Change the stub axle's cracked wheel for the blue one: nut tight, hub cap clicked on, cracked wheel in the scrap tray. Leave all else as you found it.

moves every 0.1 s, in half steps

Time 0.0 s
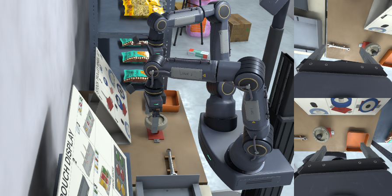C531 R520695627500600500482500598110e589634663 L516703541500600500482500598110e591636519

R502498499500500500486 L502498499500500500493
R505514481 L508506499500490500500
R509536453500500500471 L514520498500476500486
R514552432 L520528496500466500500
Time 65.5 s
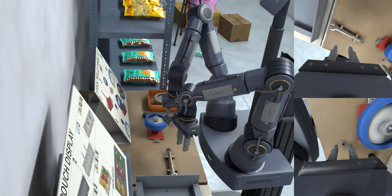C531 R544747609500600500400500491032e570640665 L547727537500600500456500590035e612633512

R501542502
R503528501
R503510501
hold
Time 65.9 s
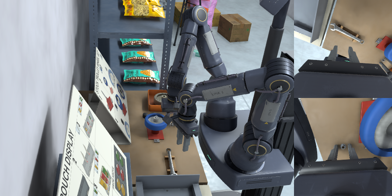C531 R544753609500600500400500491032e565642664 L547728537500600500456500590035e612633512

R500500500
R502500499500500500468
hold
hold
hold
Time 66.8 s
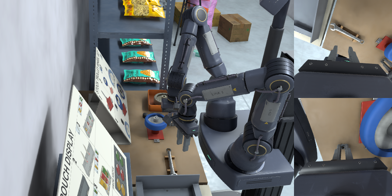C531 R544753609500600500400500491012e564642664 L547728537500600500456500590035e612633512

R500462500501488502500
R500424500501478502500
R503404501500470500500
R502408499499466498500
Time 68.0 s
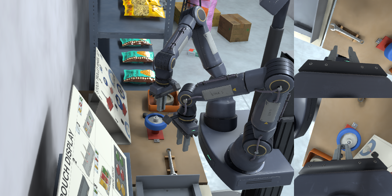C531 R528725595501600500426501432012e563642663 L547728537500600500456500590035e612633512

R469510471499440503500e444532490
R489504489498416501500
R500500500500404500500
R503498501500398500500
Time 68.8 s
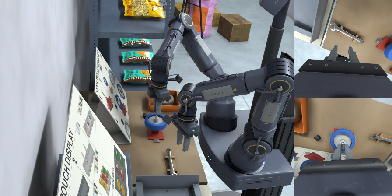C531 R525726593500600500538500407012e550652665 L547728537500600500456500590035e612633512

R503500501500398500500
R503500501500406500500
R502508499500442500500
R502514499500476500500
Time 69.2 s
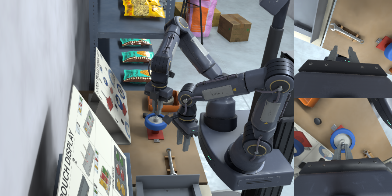C531 R524727593500600500585500447012e545658668 L547728537500600500456500590035e612633512

R503512501
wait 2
R502498499
hold
R502504499
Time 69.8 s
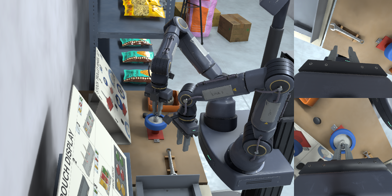C531 R525728593500600500585500448012e545658667 L547728537500600500456500590035e612633512

R502510499
R502514499
R502512499
hold
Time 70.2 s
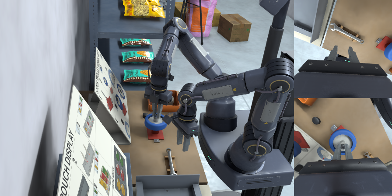C531 R524731593500600500585500448012e544659667 L547728537500600500456500590035e612633512

R502502499
hold
hold
R502502499500544500500e506492498
R502502499500590500500
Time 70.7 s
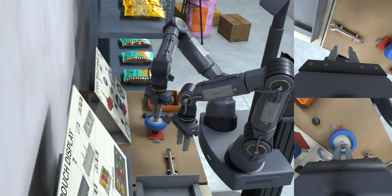C531 R524731593500600500580500440012e544658667 L547728537500600500456500590035e612633512

R502502499500614500500
R502502499501618502500
R502502499501620502500
R502502499500616500500e522476485
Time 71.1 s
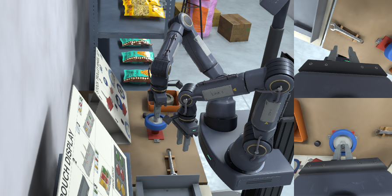C531 R524731593500600500511500401012e550651664 L547728537500600500456500590035e612633512

R502502499498616501500
R502502499500616500500
R502502499500618500500
R502502499500620500500
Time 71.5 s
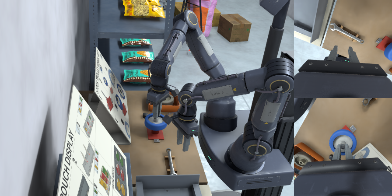C531 R524731593500600500443500418012e555647660 L547728537500600500456500590035e612633512

R502502499500616500500
R502502499500616500500e514486486
R502502499500618500500
R502502499500616500500
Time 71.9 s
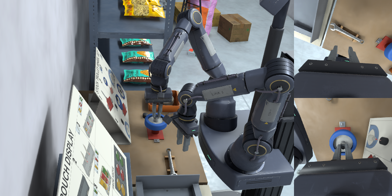C531 R524731593500600500401500486012e558643657 L547728537500600500456500590035e612633512

R503502501500616500500
R503502501500616500500
R503502501500618500500
R503502501500618500500
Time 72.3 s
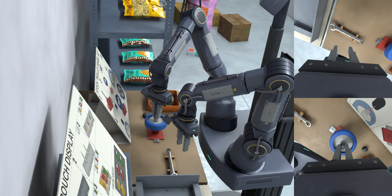C531 R524731593500600500430500571012e562640654 L547728537500600500456500590035e612633512

R502502499500616500500
R502502499500618500500
R502502499500618500500e508494488
R502502499500616500500
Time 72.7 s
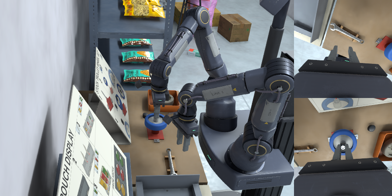C531 R524731593500600500504500600012e565638651 L547728537500600500456500590035e612633512

R502502499498616501500
R504502499498616501500
R504502499500618500500
R504502499500616500500
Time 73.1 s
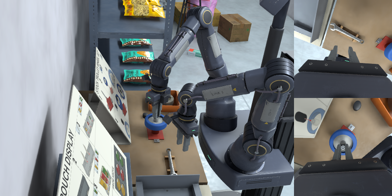C531 R524731593500600500576500565012e567637648 L547728537500600500456500590035e612633512

R502502499498616501500
R502502499498616501500
R502502499500618500500
R502502499500608500500
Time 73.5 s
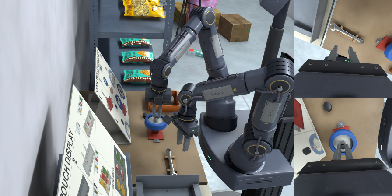C531 R524731593500600500599500489012e570635645 L547728537500600500456500590035e612633512

R502502499500572500500
R502502499498528501500
hold
hold
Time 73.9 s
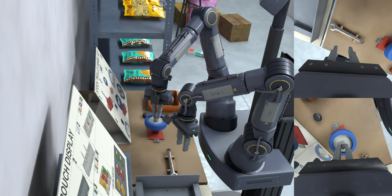C531 R524731593500600500591500458012e571635643 L547728537500600500456500590035e612633512

R502502499500500500510 L498504501500484500500
R502502499500500500509 L494510500500470500500
L491512499501462502500
L491510499501462502500
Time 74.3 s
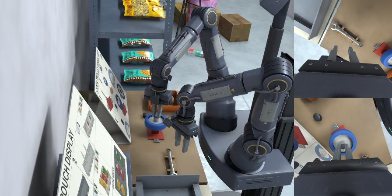C531 R524731593500600500590500457016e571635643 L546729537500600500442500581035e610633513

L494510500500462500500
L494512500500462500500
L493512499500462500500
R503498501500492500500 L491512499500462500500
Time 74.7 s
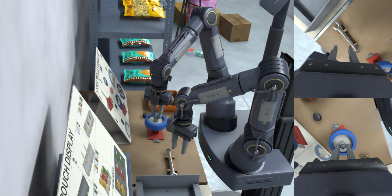C531 R524731593500600500591500458021e571635643 L544731537500600500424500565035e607633514

R502498499500452500500e489504511 L491512499500462500500
R502498499500410500500 L492510501501462502500
R501500502500390500500 L492510501501462502500
R503500501500384500500 L494512500500464500500
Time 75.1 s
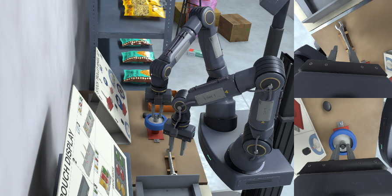C531 R524731593500600500600500508021e569636646 L542734537500600501408500539035e604633515

R503500501500380500500 L491514499498462501500
R502498499500382500500 L491512499498462501500
R503498501500382500500 L491512499500462500500
R501498502500380500500 L493514499500462500500
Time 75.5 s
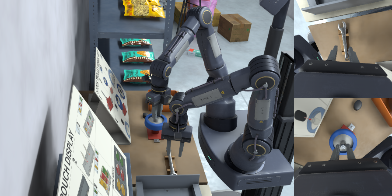C531 R525731593500600500568500573021e567637648 L540737537500600500401500516035e601633517

R501500502500382500500 L493518499501466502500
R500498500500382500500e481512518 L494522500501470502500
R502498499500382500500 L498516501500482500500
R502498499500382500500 L501506502
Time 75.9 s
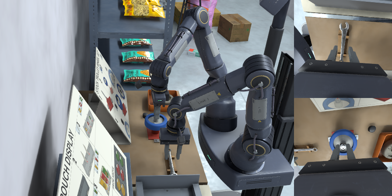C531 R524731593500600500492500600021e564639652 L538741536500600500400500493035e597634519

R503500501500382500500
R503500501500384500500
R503500501500382500500
R502498499500380500500
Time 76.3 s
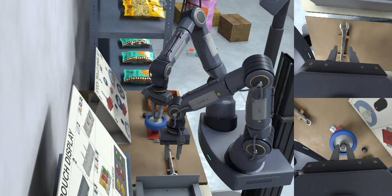C531 R524731593500600500420500560021e561641655 L538741536500600500400500492035e597634519

R502498499500382500500
R502498499500384500500e477518518
R503500501500382500500
R501500502500384500500
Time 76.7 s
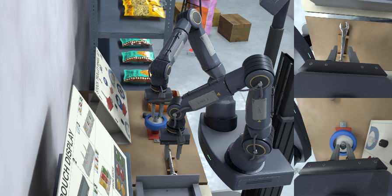C531 R524731593500600500404500471021e557644658 L538741536500600500400500493035e597634519

R502500499501382502500
R502498499501380502500
R503498501500380500500
R501498502500384500500e474528521
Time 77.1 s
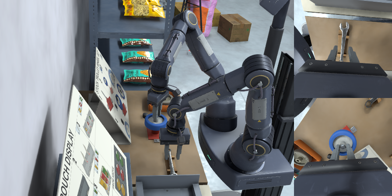C531 R524731593500600500458500409021e553648661 L538741536500600500400500493035e597634519

R503498501500384500500
R502500499500382500500
R502500499500382500500
R500500500500382500500
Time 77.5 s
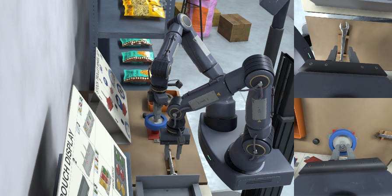C531 R524731593500600500540500408021e548654665 L538741536500600500400500493035e597634519

R503498501500384500500
R503498501500390500500e469538515
R503498501500428500500
R500500500500470500500 L502500499500498500500
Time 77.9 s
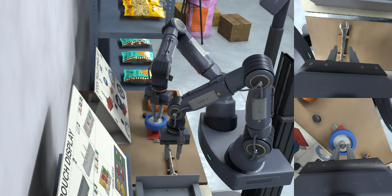C531 R524731593500600500588500453021e543660668 L538741537500600500400500493035e597634519

hold
hold
R502498499500500500479
hold
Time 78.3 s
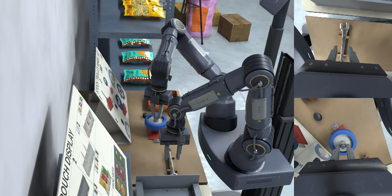C531 R524731593500600500591500458021e542661668 L538741536500600500400500492035e597634519

hold
R503500501
R503500501500508500500
R503500501500548500500
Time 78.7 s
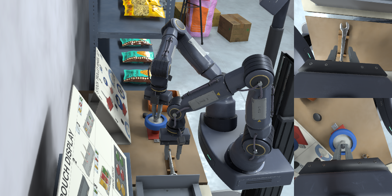C531 R524731593500600500589500454012e542660668 L538741536500600500400500492035e597634519

R503500501500590500500
R503500501500614500500
R503500501500616500500
R504500500500616500500
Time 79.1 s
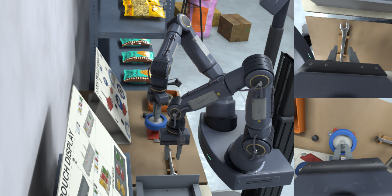C531 R524731593500600500531500405012e548654665 L538741536500600500400500492035e597634519

R504500500500620500500e524476484
R504500500500620500500
R504500499500616500500
R504500499500618500500
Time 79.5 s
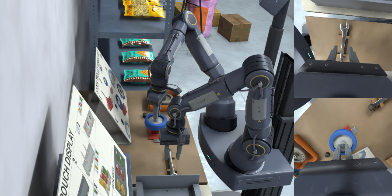C531 R524731593500600500449500414012e553648662 L538741536500600500400500492035e597634519

R504500499500620500500
R504500499500616500500
R504500499500618500500
R504500499500618500500
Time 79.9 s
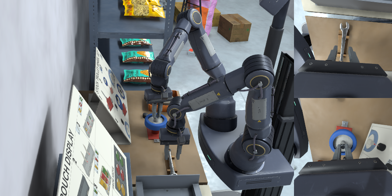C531 R524731593500600500402500481012e558644658 L538741536500600500400500492035e597634519

R504500499500620500500e512488487
R501500497500616500500
R501500497500618500500
R501500497498618501500
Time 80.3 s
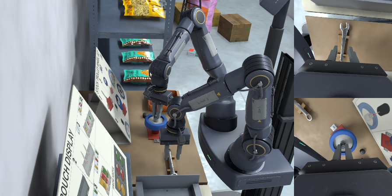C531 R524731593500600501414500551012e561641655 L539741536500600500400500492035e597634519

R501500497498618501500
R501500497500616500500
R502500499500618500500
R502500499498618501500
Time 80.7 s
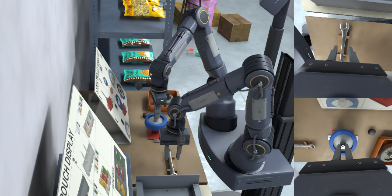C531 R525731593500600500491500600012e564639651 L538741536500600500400500492035e597634519

R502500499498616501500
R500500500500616500500
R500500500500618500500e506496489
R500500500501618502500
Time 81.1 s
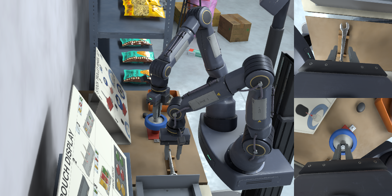C531 R525731593500600500568500573012e567637649 L539741536500600500400500492035e597634519

R500500500501616502500
R500500500500618500500
R503500501500618500500
R503500501501618502500
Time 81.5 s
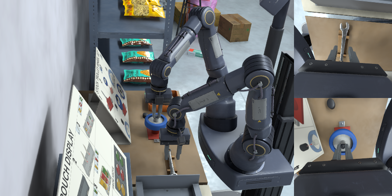C531 R524731593500600500600500499012e569636646 L538741536500600500400500492035e597634519

R503500501500612500500
R503500501500572500500
R503500501500528500500
hold
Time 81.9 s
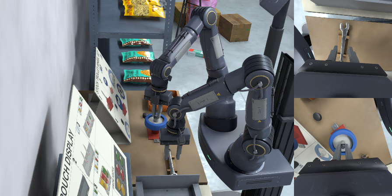C531 R524731593500600500591500458012e571635644 L538741536500600500400500492035e597634519

hold
hold
hold
L501498502
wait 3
R503500501500500500510 L503532503500502500500
R503500501500500500509 L503562503
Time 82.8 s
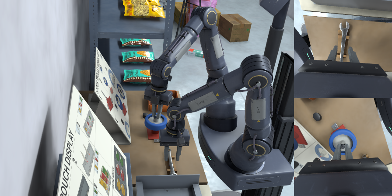C531 R524731593500600500591500458012e571635644 L539745537500600500400500493035e596634519

L503556501
L501526502
hold
L502500499
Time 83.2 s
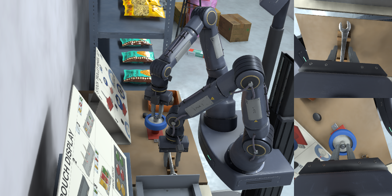C531 R525731593500600500591500458021e571635644 L538751537500600500400500492035e590636521

L502500499
L502500499501500502465
hold
L503498501500500500500
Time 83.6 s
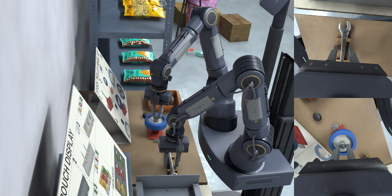C531 R524731593500600500591500458021e571635644 L538751537500600500400500493034e590636521

hold
hold
hold
hold
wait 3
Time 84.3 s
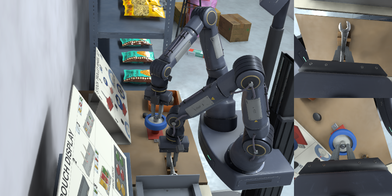C531 R524731593500600500591500458021e571635644 L539751537500600500400500493013e590636521

R503500501500474500500
R503500501500430500500
R503498501500396500500
R502498499500386500500
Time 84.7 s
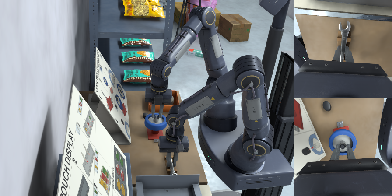C531 R525731593500600500600500508021e570635645 L539751537500600500400500493013e590636521

R500498500500382500500e481510516
R500500500500380500500
R501500502500384500500
R503498501500384500500
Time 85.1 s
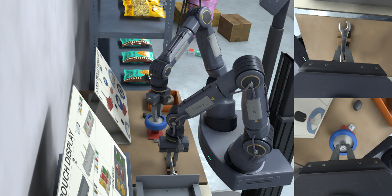C531 R524731593500600500561500580021e567637648 L538751537500600500400500493013e590636521

R503498501500380500500
R502498499500382500500
R502500499500380500500
R502500499500380500500
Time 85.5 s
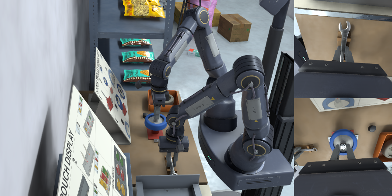C531 R524731593500600500482500598021e564639651 L539751537500600500400500493013e590636521

R503500501500380500500
R503498501500380500500e481514518
R503498501500382500500
R500500500500382500500
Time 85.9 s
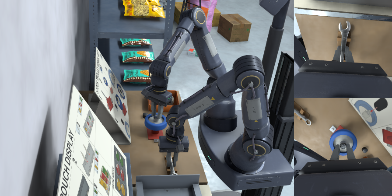C531 R524731593500600500414500552021e561641654 L539751537500600500400500493013e590636521

R502500499500382500500
R502500499500384500500
R503498501500382500500
R501498502500382500500e478518520
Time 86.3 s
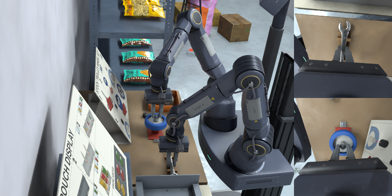C531 R524731593500600500402500481021e558644657 L539751537500600500400500493013e590636521

R503498501500382500500
R502500499498382501500
R502500499500382500500
R502500499500382500500
